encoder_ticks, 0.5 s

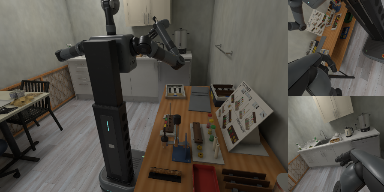R joints 31 47 2 133 77 -77 75, 513 -100 547, -6 83 -55, 100 6 -2, 96, tips 17 -13 122, 29 106 123, 6 107 125, -18 107 121. L joints -9 76 15 139 105 -78 -73, 395 257 312, 34 4 -94, 33 93 15, 25, tips 18 -18 107, 27 -75 109, 6 -44 75, -13 -40 67. Torso joints 780. Base. Camera -989 -611 662, 85 33 -41, 34 -94 -6
2403,2584,2074,3556,2920,1170,2902,96,17,-13,122,29,106,123,6,107,125,-18,107,121,1942,2916,2213,3630,3248,1159,1213,25,18,-18,107,27,-75,109,6,-44,75,-13,-40,67,780,0,0,2048

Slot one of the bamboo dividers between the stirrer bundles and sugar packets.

2404,2583,2073,3554,2919,1171,2902,96,17,-13,122,29,106,124,6,107,125,-18,107,121,1944,2917,2211,3628,3248,1160,1212,25,18,-18,107,27,-75,109,6,-44,75,-13,-40,67,780,-157,0,2047
